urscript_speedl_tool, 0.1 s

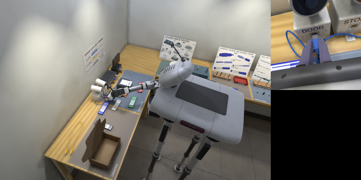R -233 1222 1136, -74 61 28, 32 -3 95, 14. Base. Camera 1276, 4 70 71, 100 -6 0

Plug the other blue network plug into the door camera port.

speedl(in_tool([0.014, -0.002, 0.017, 0.00, 0.00, 0.00]), a=5)
rq_move(254)
set_base([0.000, 0.000, 0.00])
